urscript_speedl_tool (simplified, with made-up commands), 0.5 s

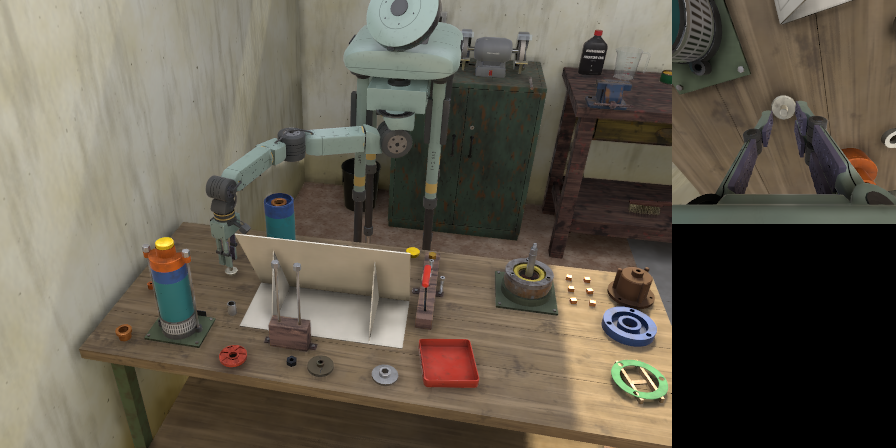R -338 1076 1519, 0 100 0, -46 0 -89, 28. Base. Camera 1142, 0 53 85, 100 0 0

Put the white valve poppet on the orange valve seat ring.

speedl(in_tool([-0.002, -0.001, 0.055, 0.00, 0.00, 0.00]), a=5)
rq_move(195)
set_base([0.000, 0.000, 0.000])
